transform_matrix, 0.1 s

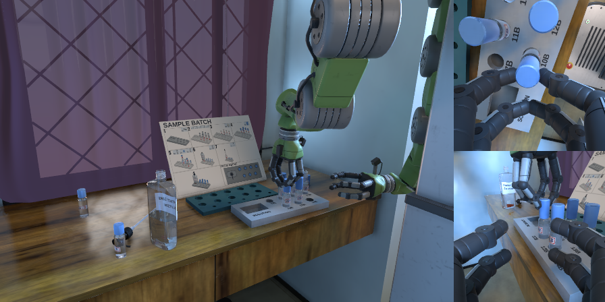R 296 -124 852, 34 94 1, 94 -34 0, 42, tips 18 -29 147, 18 29 147, -18 29 147, -18 -29 147. L 376 35 862, 7 -2 -100, -97 -24 -7, 16, tips 18 14 146, 18 -18 146, -18 -5 142, -18 5 142. Base. Camera -347 646 1206, 85 -47 -25, -48 -88 1
right matrix: -0.004 0.939 0.344 0.296 -0.007 -0.344 0.939 -0.124 1.000 0.002 0.008 0.852; gripper: 0.042; thumb: 0.018 -0.029 0.147; index: 0.018 0.029 0.147; middle: -0.018 0.029 0.147; ring: -0.018 -0.029 0.147
left matrix: 0.242 -0.968 0.074 0.376 -0.970 -0.244 -0.019 0.035 0.036 -0.068 -0.997 0.862; gripper: 0.016; thumb: 0.018 0.014 0.146; index: 0.018 -0.018 0.146; middle: -0.018 -0.005 0.142; ring: -0.018 0.005 0.142
base: 0.000 0.000 0.000

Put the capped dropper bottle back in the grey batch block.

right matrix: -0.067 0.946 0.316 0.321 -0.084 -0.321 0.943 -0.106 0.994 0.036 0.100 0.879; gripper: 0.032; thumb: 0.018 -0.023 0.146; index: 0.018 0.020 0.145; middle: -0.018 0.020 0.145; ring: -0.018 -0.020 0.145
left matrix: 0.242 -0.967 0.074 0.377 -0.970 -0.244 -0.019 0.035 0.036 -0.067 -0.997 0.862; gripper: 0.002; thumb: 0.018 0.009 0.143; index: 0.018 -0.009 0.143; middle: -0.018 0.001 0.140; ring: -0.018 -0.001 0.139
